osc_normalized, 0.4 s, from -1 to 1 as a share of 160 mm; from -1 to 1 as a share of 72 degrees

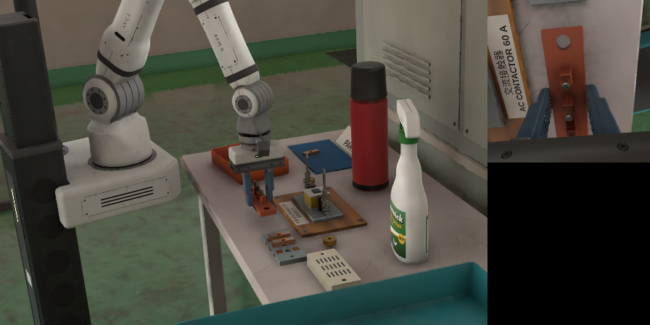R 254 -331 850, -1 0 -100, -98 21 1, 35. Camera -471 -1783 1553, 40 84 -36, 89 -46 -8

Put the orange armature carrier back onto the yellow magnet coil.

[0.221, -0.087, 0.449, 0.000, 0.000, 0.000, 0.52]
